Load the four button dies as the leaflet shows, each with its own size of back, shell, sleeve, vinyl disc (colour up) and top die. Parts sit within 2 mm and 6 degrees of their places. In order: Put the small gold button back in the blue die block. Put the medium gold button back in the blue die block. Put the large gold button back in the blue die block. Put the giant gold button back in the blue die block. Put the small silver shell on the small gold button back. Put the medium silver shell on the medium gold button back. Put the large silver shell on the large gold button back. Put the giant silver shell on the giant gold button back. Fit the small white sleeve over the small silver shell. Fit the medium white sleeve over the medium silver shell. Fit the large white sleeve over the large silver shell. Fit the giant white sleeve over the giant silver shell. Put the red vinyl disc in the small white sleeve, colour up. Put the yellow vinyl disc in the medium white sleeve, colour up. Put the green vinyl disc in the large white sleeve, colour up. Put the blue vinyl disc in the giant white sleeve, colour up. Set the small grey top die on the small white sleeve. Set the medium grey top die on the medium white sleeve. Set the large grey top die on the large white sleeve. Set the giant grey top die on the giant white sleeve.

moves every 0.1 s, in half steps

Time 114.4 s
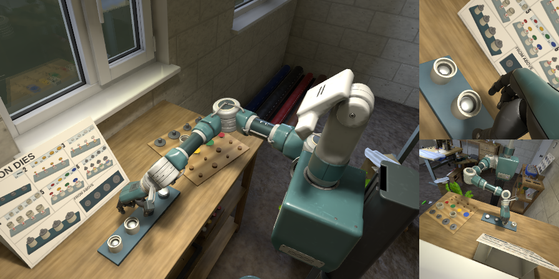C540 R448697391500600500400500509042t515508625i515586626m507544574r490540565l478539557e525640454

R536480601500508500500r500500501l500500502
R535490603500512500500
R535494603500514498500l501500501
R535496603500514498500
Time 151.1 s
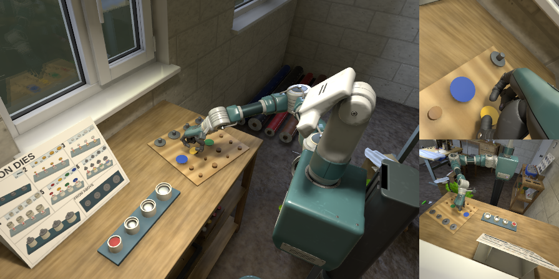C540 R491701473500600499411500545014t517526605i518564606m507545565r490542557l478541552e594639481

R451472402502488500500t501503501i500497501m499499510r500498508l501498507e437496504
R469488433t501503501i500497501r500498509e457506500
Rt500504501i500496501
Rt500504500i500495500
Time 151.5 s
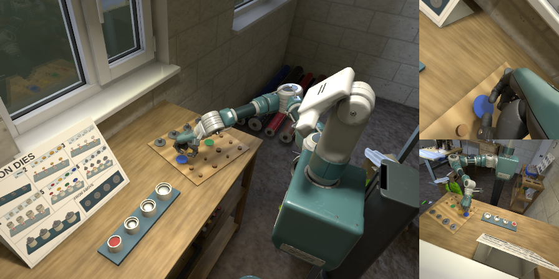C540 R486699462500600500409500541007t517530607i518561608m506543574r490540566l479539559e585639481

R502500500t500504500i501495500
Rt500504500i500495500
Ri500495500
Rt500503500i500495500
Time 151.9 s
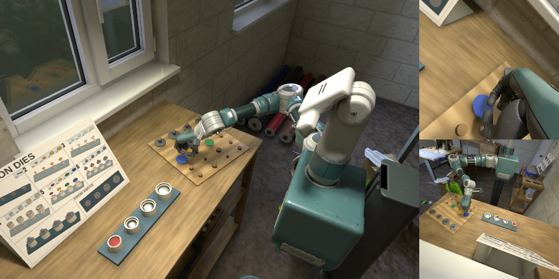C540 R486699462500600500409500541001t517534607i518556608m506543574r490540566l479539559e585639481

Rt500503500i501495500
Rt500503500
R502500500500504498500t500498499i499508499
R504500509503514497500t500491501i498514499
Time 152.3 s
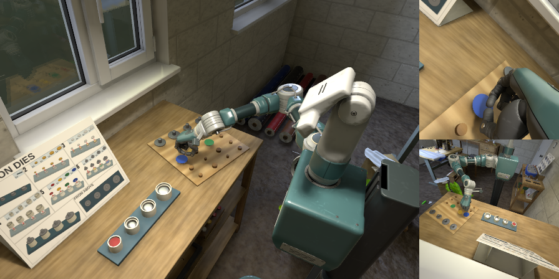C540 R486700463501600500410501543000t517536606i519556608m506543575r490540566l479539559e585639481

R508498520506528493500t499487500i497519499
R511498531511546490500t499483501i498518500
R513498542513556487500t498489500
R515500551514562485500t499492500
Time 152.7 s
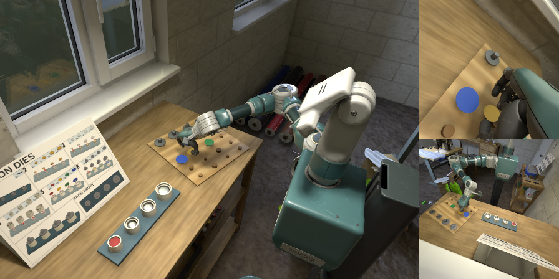C540 R488700469507600505425503566025t516519607i516576608m506543575r490540566l479539559e580639481

R516502553514562485500t499497500
R515508549514562485500t500498500
R513512542511558486500
R508518527511548488500
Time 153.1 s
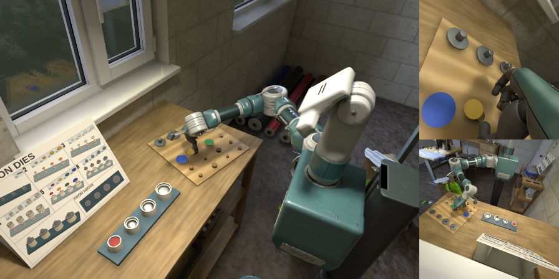C540 R492701480521598506463502593029t516516607i516577608m506544575r490540566l479539559e570641479

R505518514508534492500
R501512502505518495500
R502504500
hold
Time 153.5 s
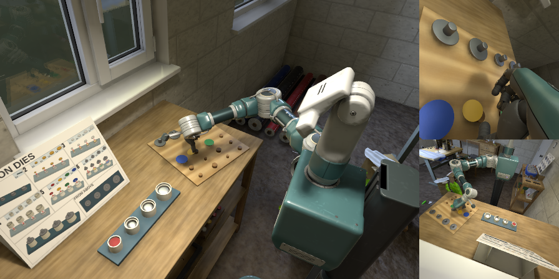C540 R492704482525597507474500597030t516516607i516577608m506543575r490540566l479539559e565642478

hold
R501504496504492491500
R501510496506484483500
R499524496506486485500
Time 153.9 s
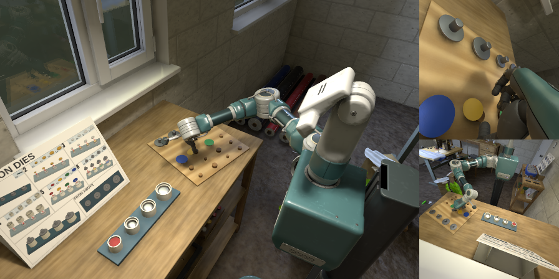C540 R492705482531594511468500595030t516516607i516577608m506543575r490540566l479539559e564642477

R501534496
R503536497
R502528499
R500520498
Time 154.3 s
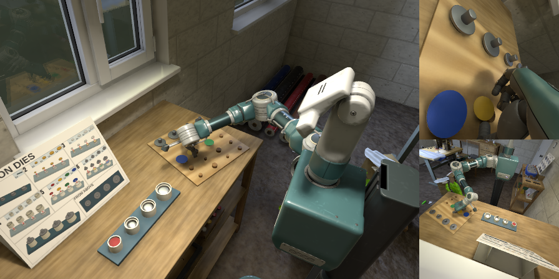C540 R492712482532594512467499594030t516516607i516577608m506543575r490540566l479539559e562645477

R501514496
hold
hold
hold
R500498498t501504499i500495500
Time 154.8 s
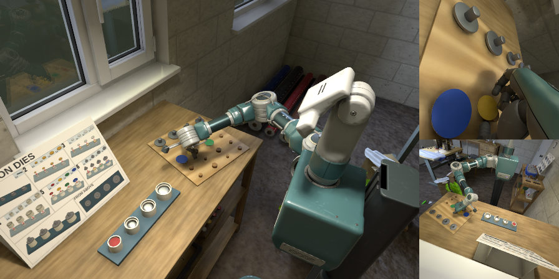C540 R492713481532594512467499594029t516516607i516577608m506543575r490540566l479539559e562646476

R500500498
Rt501504499i501495500
Rt501504500i501495500
Rt500503500i500495500
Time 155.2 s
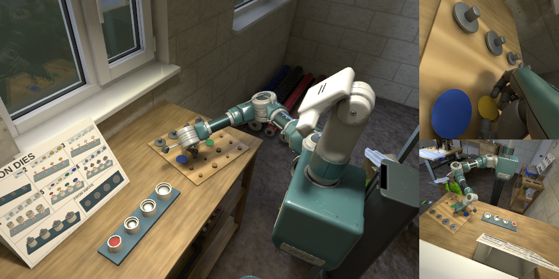C540 R492713482532594512467499594021t517521606i517571608m506543575r490540566l479539559e562646476

Ri500495500
Rt499499500i500498499
Rt500501499i501496498m501500497r500500497l500500498
Rt500502499
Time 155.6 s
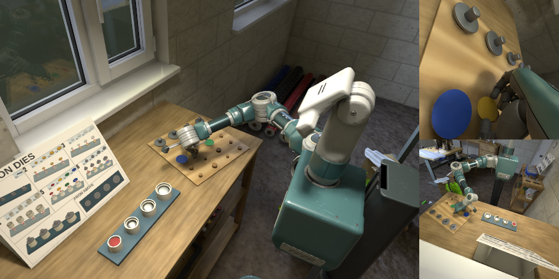C540 R492713482532594512467499594021t516521606i517569607m506544573r490540565l479539558e562646476

Rt501504499i501495499m500500497r500500497l501500497
Rm500500497r500500497
Rm500500497r500500497l501500498
Rm500500497r500500497l500500498
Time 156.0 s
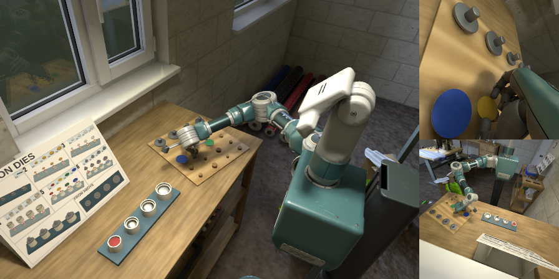C540 R492713481532594512467499594020t517522606i517570608m506544569r490540561l479539555e562646476

hold
Rt500503499m500500497r500501498l500501498
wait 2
R499478496m500501498r500501498l500501499
R495454486
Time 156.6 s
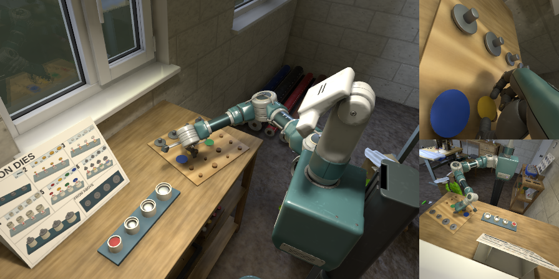C540 R492711481532594512467499594020t517522607i517570608m506544565r490541558l479541553e562645476

R484434463500496502500
R472434436497488503500
R459446412495478505500
R456464401493472504500
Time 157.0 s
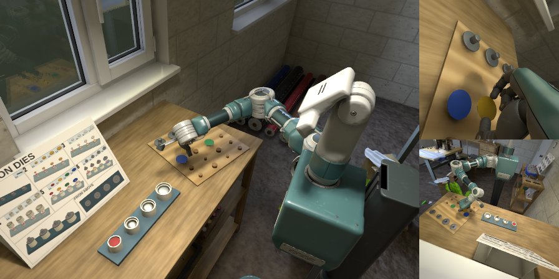C540 R486699468528595513457501590020t517522607i517570608m506545564r490542557l479541552e558641476

R453480396490466506500
R453488396490462508500
R453494394488462507500
R453496394488462507500
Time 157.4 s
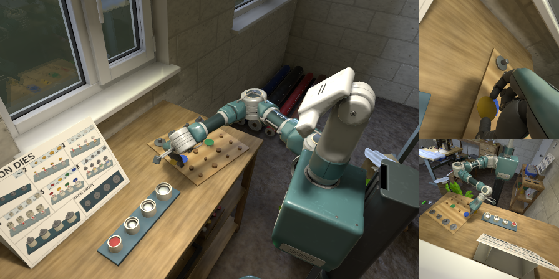C540 R476697447521597512435504576020t517522607i517570608m506545564r490542557l479541552e550641472

R453498394490460508500
R455498397490460508500
R455498397490460508500
R453498396487462509500
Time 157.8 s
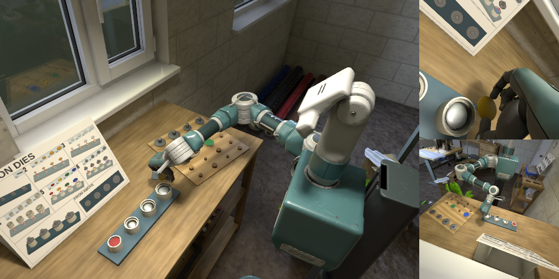C540 R466697426513599511416505554020t517522607i517570608m506545564r490542557l479541552e541642467

R453498394487462509500
R453498396489462510500
R455500397490460508500
R455500397490460508500
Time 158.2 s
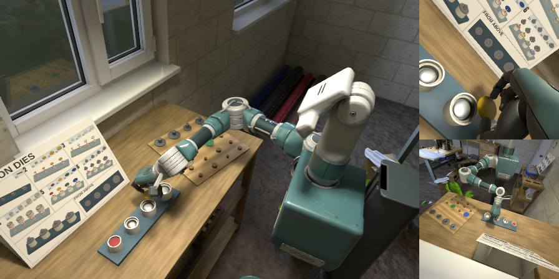C540 R456697405505600505404503529020t517522607i517570608m506545564r490542557l479541552e532644460

R454502399490464508500
R456504401492470508500
R462506417492480506500
R472508438495488503500
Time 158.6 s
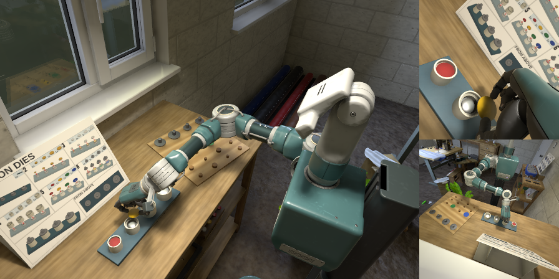C540 R447698387500600500401500511020t517522607i517570608m506545564r490542557l479541552e523646451

R486506466498494501500
hold
hold
hold
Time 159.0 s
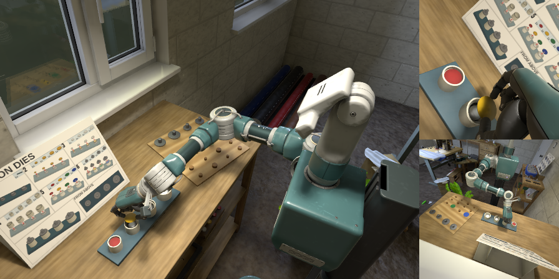C540 R445699384500600500400500509020t517522607i517570608m506545564r490542557l479541552e521647448

hold
hold
R499512496
R499524496
R501528494
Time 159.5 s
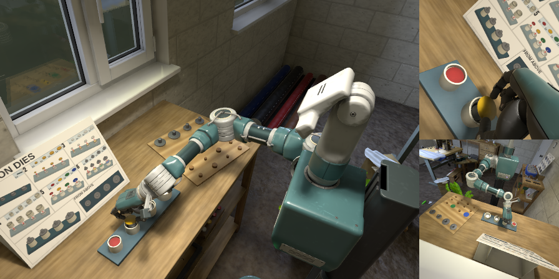C540 R445701384500600500400500509020t517522607i517570608m506545564r490542557l479541552e521648448

R501522496
R501514496
R500510498
hold
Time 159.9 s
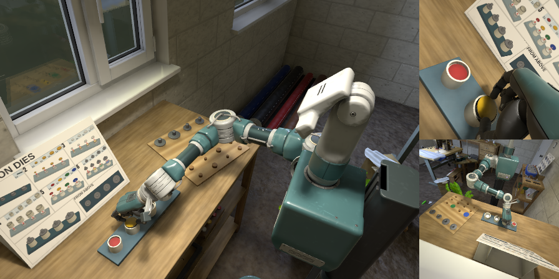C540 R445705384500600500400500509020t517522607i517570608m506545564r490542557l479541552e521650447

hold
hold
R503500497t499501500i500497499
Rt500499500i500499500
Ri500501500
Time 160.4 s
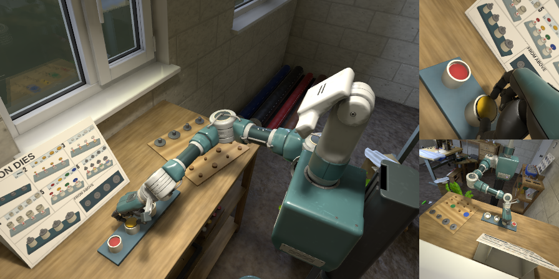C540 R445705384500600500400500509021t517522607i517570608m506545564r490542557l479541552e521650447

Rt500498500i500502500
Rt500497500i500503500
Rt500497500i500504500
Rt499494502i499509500m500499504r500500502l500499502
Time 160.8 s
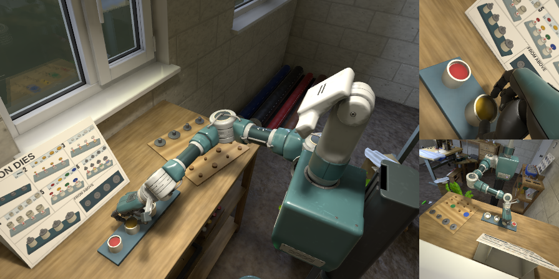C540 R445705384500600500400500509025t517519607i517572608m506545564r490542557l479541552e521650447

Rt499497500i499509499m500500506r500500504l500498503
Rm500499507r500499503l501498503
R502496500i499501500m500500505r500497504l501498503
R510482511t500499500m500500504r500498504l501499503
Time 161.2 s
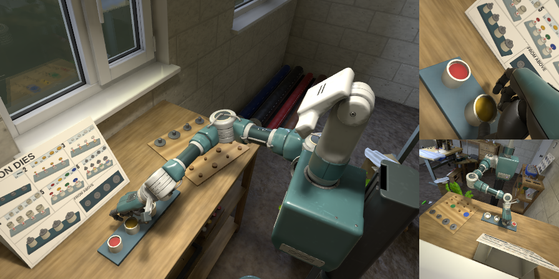C540 R446704384500600500400500509031t516516607i516580607m506544572r491540562l479538556e522650447

R520470529500502500500l500500502
R535470560500508500500
R549480586500512500500r500501501l500500501
R558488600500518500500r500501501
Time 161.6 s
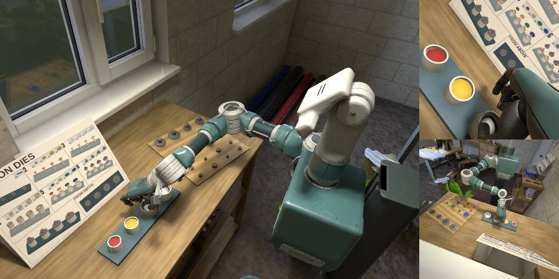C540 R453699398500600500401500515032t516515607i516579608m506544574r491540565l479539558e529647457

R560494601500524500500l500500501
R560496601500528500500r499500501l500501501
R560498601502530499500
R560500601502530499500
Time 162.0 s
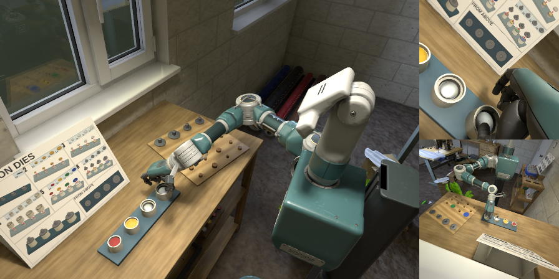C540 R466699419499600500406499534032t516515607i516579608m506544574r490540566l479539559e545645469

R560500601500530498500
R560500603500530498500
R560498603500530498500
R558500600500530500500
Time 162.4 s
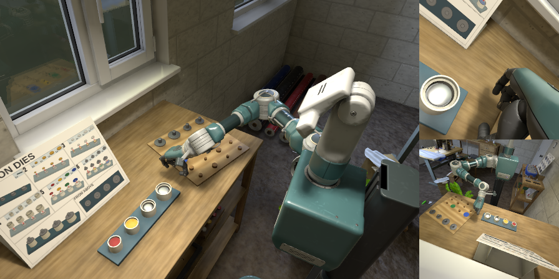C540 R478699440500600500415500553032t516515607i516579608m506544574r490540566l479539559e563644477

R558500600502530500500
R560500601502530499500
R560498601500530498500
R560498603500530500500
